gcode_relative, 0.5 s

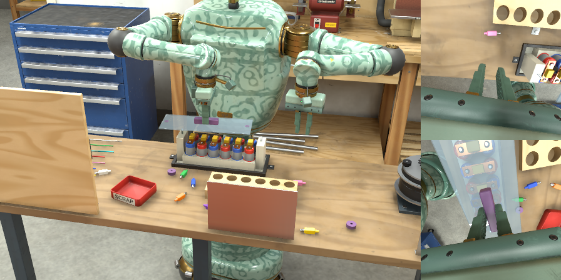R 371 14 171, 0 0 -100, 98 21 0, 18. L 348 326 175, 0 0 -100, 0 -100 0, 21. Base. Camera 1752 570 917, -81 -32 -49, -36 93 -1

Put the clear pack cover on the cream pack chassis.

T1 G91 G1 X-0.2 Y0.3 Z0.1 A0.0 B0.0 C0.0 S0.0
T2 G91 G1 X-0.2 Y0.3 Z0.0
M100 (base) -22.1 58.4 -3.6
